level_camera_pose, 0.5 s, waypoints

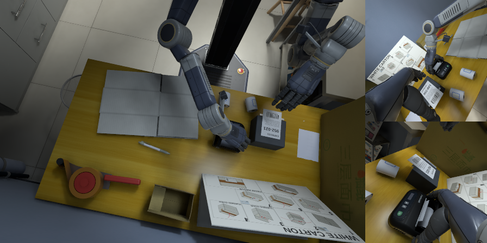R 249 851 201, 0 100 0, 97 0 -25, 96, tips 16 -15 121, 21 108 123, 4 108 125, -13 108 121, -28 102 103. L 402 682 325, 0 100 0, 60 0 80, 96, tips 15 12 123, 21 -106 124, 4 -106 125, -13 -107 122, -28 -104 102. Base. Camera 1645, 7 95 29, 100 -7 0
R562713300500600500597500475096t500500500i500500500m500500500r500500500l500500500 L600670331500600500560500580096t500500500i500500500m500500500r500500500l500500500 B500500500

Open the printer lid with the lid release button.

Rt500499499i500502499m500502499r500502499l500502498 L600670331500600500559500581096
